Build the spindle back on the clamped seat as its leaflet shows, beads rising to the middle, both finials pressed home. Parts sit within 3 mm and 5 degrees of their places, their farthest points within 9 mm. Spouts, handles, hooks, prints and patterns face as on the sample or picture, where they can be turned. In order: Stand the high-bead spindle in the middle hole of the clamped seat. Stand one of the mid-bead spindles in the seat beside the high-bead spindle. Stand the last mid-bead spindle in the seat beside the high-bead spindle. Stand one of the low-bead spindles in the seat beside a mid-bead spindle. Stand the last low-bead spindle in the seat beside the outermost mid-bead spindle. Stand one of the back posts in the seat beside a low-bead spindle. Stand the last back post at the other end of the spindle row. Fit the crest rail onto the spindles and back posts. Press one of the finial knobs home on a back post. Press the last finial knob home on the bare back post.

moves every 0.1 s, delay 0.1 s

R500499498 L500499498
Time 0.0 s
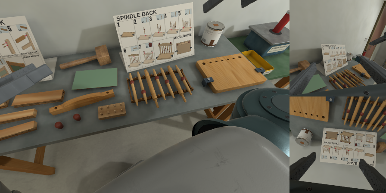C556 R565548364479573565404499471128e652535297 L434564313558507581575456450128e394639229

R500497498 L500497498
R500492498e500493501 L500492499e500493500
R499485499e500486501 L499485499e501486500
R499476499e500477501 L499478499e501478499
R499470498e499473503 L499471498e499473502
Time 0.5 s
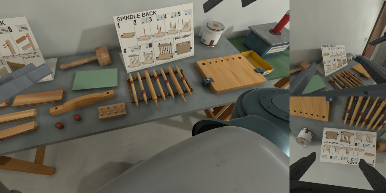C556 R565548364479573565404498471128e652535297 L434563313558507581575456450128e394638229

R500465498e498472506 L500466498e496468505
R500466498e498472505 L500466498e497469504
R500468499e499472504 L500468499e498469503
R500470499e499472502 L500470499e500471500
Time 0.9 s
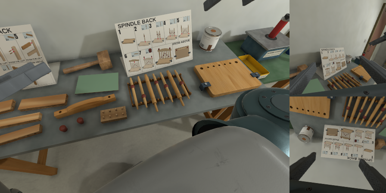C556 R565547364479573565404499471128e651534298 L434562313558507581575456450128e393636231

R499470498e500471500 L499471498e501472499
R499471498e500471500 L499472498e501473499
R499472498e500472500 L499473498e501474499
R500472498e500473501 L500472498e500473500
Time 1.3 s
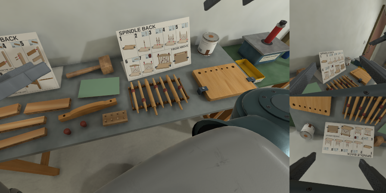C556 R565547364479573565404499471128e651534298 L434562313558507581575456450128e393636231

R500472499e500473500 L500472499e500473500
R500471499e500473500 L500472499e500473500
R500472498e500473501 L500472498e501473500
R500474498e501472498 L499475498e503475497
